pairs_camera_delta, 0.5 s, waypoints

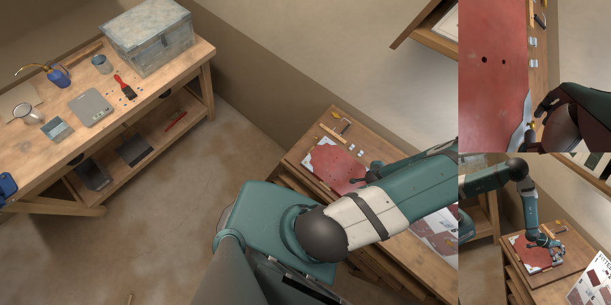R 697 113 866, 55 54 64, 39 -84 38, 14, tips 18 27 106, 18 67 108, 7 44 72. Camera 907, 0 -36 -93

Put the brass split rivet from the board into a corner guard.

position x=-2 y=-4 z=-16 rotation rx=+6.5 ry=-3.2 rz=+11.1 thumb thumb_x=+0 thumb_y=+0 thumb_z=+1 index index_x=+0 index_y=+1 index_z=+0 middle middle_x=+0 middle_y=+0 middle_z=+2
